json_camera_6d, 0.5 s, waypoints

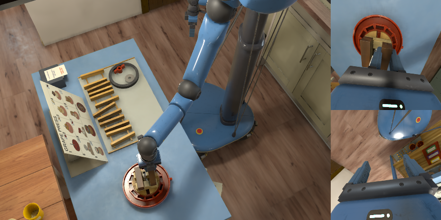R 157 -481 1984, 2 51 86, -7 86 -51, 94. L -67 255 1499, 2 51 86, 98 -19 9, 26. Base. Camera 2355, -2 -51 -86
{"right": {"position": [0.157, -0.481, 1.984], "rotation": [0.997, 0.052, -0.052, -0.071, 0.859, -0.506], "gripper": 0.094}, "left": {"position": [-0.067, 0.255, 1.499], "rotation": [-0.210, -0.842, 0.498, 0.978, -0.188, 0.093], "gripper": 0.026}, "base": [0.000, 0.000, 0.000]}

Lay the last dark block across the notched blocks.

{"right": {"position": [0.157, -0.481, 1.984], "rotation": [0.997, 0.052, -0.052, -0.071, 0.859, -0.506], "gripper": 0.094}, "left": {"position": [-0.071, 0.261, 1.509], "rotation": [-0.218, -0.840, 0.498, 0.976, -0.195, 0.098], "gripper": 0.000}, "base": [0.000, 0.000, 0.000]}
